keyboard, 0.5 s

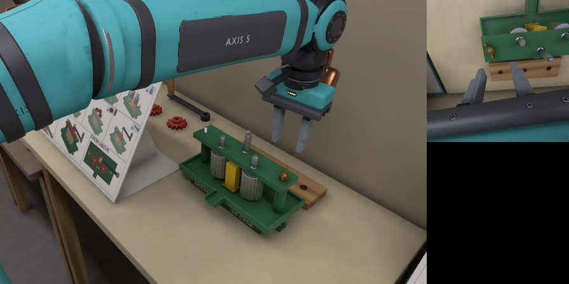R 157 388 571, 0 100 0, -79 0 62, 41. Base. Camera 591, 2 57 82, 100 -4 0

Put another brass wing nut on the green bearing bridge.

> d4 r18 w41 q35
